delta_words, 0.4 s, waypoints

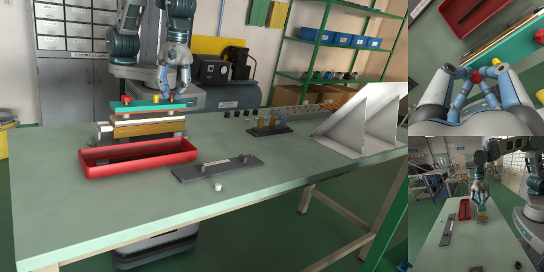R -68 255 902, 0 100 0, -69 0 72, 23, tips 0 -21 157, 22 0 158, 0 21 158, -21 0 157. Base. Camera 404, 6 40 92, 99 -14 0

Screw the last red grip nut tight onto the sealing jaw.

R right 1 ccw 13 open 5t500497500i504500500m500503500r497500500 B500500500
